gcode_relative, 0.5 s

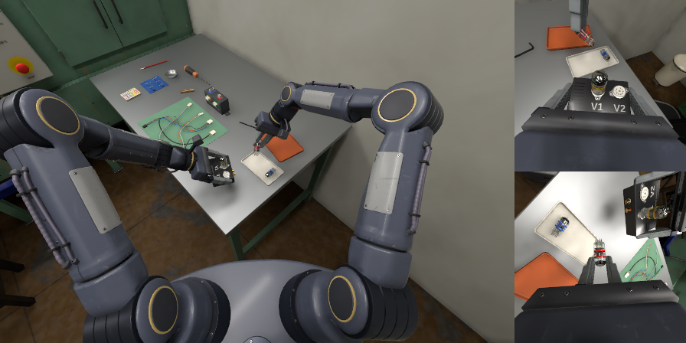R 578 -41 123, -1 48 -88, -4 88 48, 20. L 495 84 92, 16 -76 -63, -98 -21 0, 100. Camera 45 -4 736, 56 -3 -83, -6 -100 0

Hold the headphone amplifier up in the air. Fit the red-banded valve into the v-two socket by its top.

T1 G91 G1 X-16.8 Y-0.5 Z27.5 A4.2 B-14.8 C13.3 S0.0
T2 G91 G1 X2.6 Y-19.7 Z13.7 A0.1 B0.3 C-5.1 S89.7
